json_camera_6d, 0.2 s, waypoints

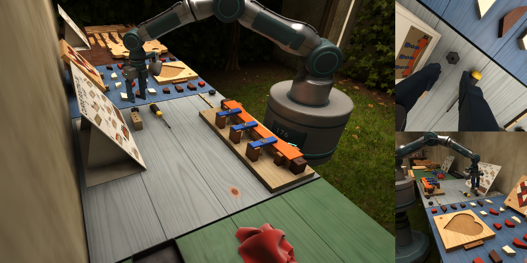R -249 -155 1102, -1 82 58, 70 -40 59, 44. Base. Camera 597, 3 -82 -58
{"arm": {"position": [-0.249, -0.155, 1.102], "rotation": [-0.712, -0.414, 0.567, 0.702, -0.404, 0.587], "gripper": 0.044}, "base": [0.000, 0.000, 0.000]}

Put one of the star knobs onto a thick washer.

{"arm": {"position": [-0.270, -0.145, 1.124], "rotation": [-0.719, -0.420, 0.554, 0.695, -0.407, 0.593], "gripper": 0.044}, "base": [0.001, 0.001, 0.000]}
